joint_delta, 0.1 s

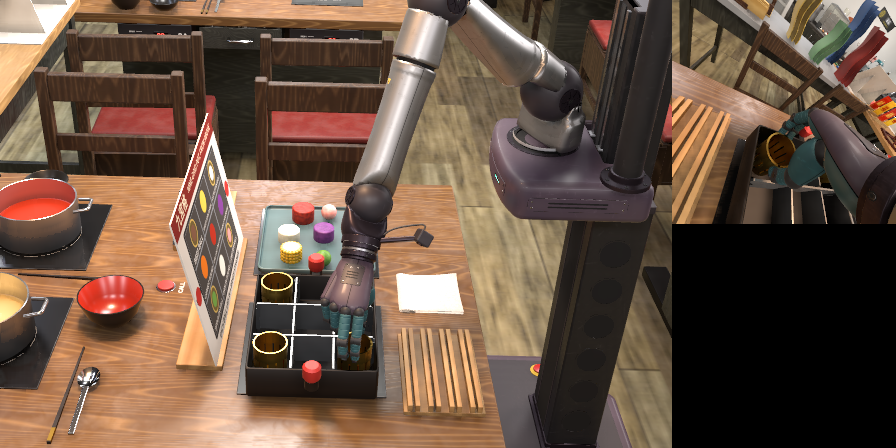R joints -28 52 14 99 -73 -18 36, 425 420 86, 2 13 -99, 26 96 13, 51, tips 15 13 124, 24 80 126, 7 80 125, -10 42 56, -22 42 51. Torso joints 699. Base. Camera 473 1589 1060, -1 -84 -54, -100 -1 3

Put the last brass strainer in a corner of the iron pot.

R495506494499518495482486t500509499i499496500m500495499r500500500l501500501
